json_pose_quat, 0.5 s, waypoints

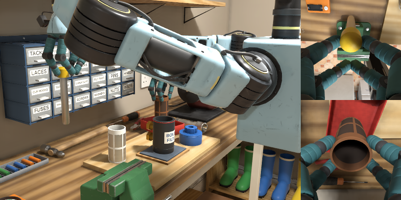R 570 -263 161, -1 0 -100, -1 100 0, 38, tips 19 -27 130, 19 27 131, -19 28 131, -19 -28 131. L 467 303 350, 0 -1 -100, 5 -100 1, 22, tips 19 19 131, 19 -19 131, -19 -6 127, -19 6 127. Base. Camera -144 830 474, 56 -79 -24, -82 -58 1
{"right": {"position": [0.570, -0.263, 0.161], "rotation": [0.005, 0.006, -1.000, 0.000], "gripper": 0.038, "thumb": [0.019, -0.027, 0.130], "index": [0.019, 0.027, 0.131], "middle": [-0.019, 0.028, 0.131], "ring": [-0.019, -0.028, 0.131]}, "left": {"position": [0.467, 0.303, 0.350], "rotation": [0.003, 1.000, 0.026, 0.001], "gripper": 0.022, "thumb": [0.019, 0.019, 0.131], "index": [0.019, -0.019, 0.131], "middle": [-0.019, -0.006, 0.127], "ring": [-0.019, 0.006, 0.127]}, "base": [0.000, 0.000, 0.000]}

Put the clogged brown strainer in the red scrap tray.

{"right": {"position": [0.570, -0.263, 0.132], "rotation": [0.000, 0.006, -1.000, 0.000], "gripper": 0.023, "thumb": [0.019, -0.014, 0.127], "index": [0.021, 0.005, 0.124], "middle": [-0.017, 0.005, 0.124], "ring": [-0.017, -0.006, 0.124]}, "left": {"position": [0.466, 0.303, 0.351], "gripper": 0.007, "thumb": [0.019, 0.006, 0.126], "index": [0.020, 0.001, 0.123], "middle": [-0.019, 0.000, 0.124], "ring": [-0.019, 0.000, 0.124]}}
